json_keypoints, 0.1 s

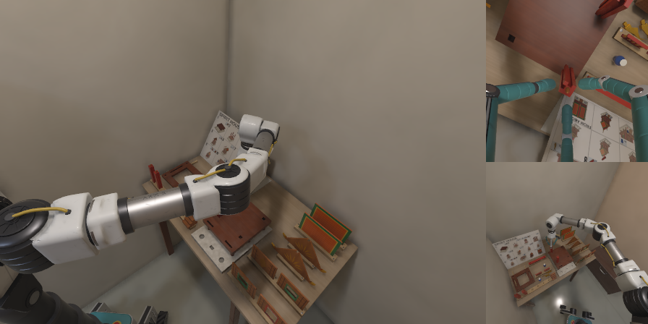R 531 -611 228, 1 0 -100, 71 71 1, 36, tips 0 -24 199, 21 12 200, -21 12 199. Base. Camera -194 -585 1037, 72 -1 -69, 5 -100 7
{"arm": {"points": [529.0, -611.2, 348.3, 510.8, -631.1, 228.1, 550.3, -591.6, 228.5], "thumb": [0.0, -24.1, 199.0], "index": [21.0, 12.0, 199.5], "middle": [-21.5, 12.5, 199.4]}, "base": [0.0, 0.0, 0.000]}

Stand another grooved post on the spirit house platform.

{"arm": {"points": [529.7, -606.1, 352.4, 511.6, -627.2, 232.2, 550.7, -586.3, 232.5], "thumb": [0.0, -25.6, 199.0], "index": [22.5, 13.0, 199.5], "middle": [-22.3, 13.0, 199.4]}, "base": [0.0, -0.1, 0.000]}
